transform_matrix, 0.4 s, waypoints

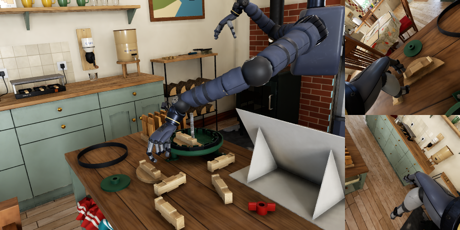R 530 -302 489, 0 0 -100, 100 0 0, 96, tips 15 -12 123, 21 106 124, 4 106 125, -13 107 122, -28 104 102. L 555 564 91, 0 -1 -100, -51 -86 1, 43, tips 15 -18 124, 24 -76 126, 6 -76 126, -10 -40 66, -21 -40 60. Base. Camera 62 1389 560, 44 -85 -30, -90 -44 -7
right matrix: -0.001 1.000 0.000 0.530 1.000 0.001 0.000 -0.302 0.000 0.000 -1.000 0.489; gripper: 0.096; thumb: 0.015 -0.012 0.123; index: 0.021 0.106 0.124; middle: 0.004 0.106 0.125; ring: -0.013 0.107 0.122; little: -0.028 0.104 0.102
left matrix: 0.858 -0.514 0.000 0.555 -0.514 -0.857 -0.011 0.564 0.005 0.009 -1.000 0.091; gripper: 0.043; thumb: 0.015 -0.018 0.124; index: 0.024 -0.076 0.126; middle: 0.006 -0.076 0.126; ring: -0.010 -0.040 0.066; little: -0.021 -0.040 0.060
base: 0.000 0.000 0.000

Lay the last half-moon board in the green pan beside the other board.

left matrix: 0.865 -0.502 0.003 0.575 -0.502 -0.865 0.001 0.586 0.002 -0.003 -1.000 0.074
